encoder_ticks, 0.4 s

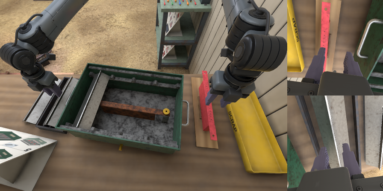R joints -17 -9 33 97 -8 -78 -22, 261 -397 114, 0 0 -100, -8 -100 0, 30. L joints -21 1 -2 116 -1 -95 -2, 308 236 218, 0 0 -100, -8 -100 0, 38. Torso joints 764. Base. Camera 558 24 640, -51 -6 -86, -9 100 -1
1859,1943,2423,3155,1961,1160,1800,30,1807,2056,2026,3365,2039,970,2026,38,764,0,0,2048

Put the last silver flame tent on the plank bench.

1860,1916,2424,3326,1950,1000,1805,30,1807,2056,2026,3365,2039,970,2026,38,764,0,0,2048
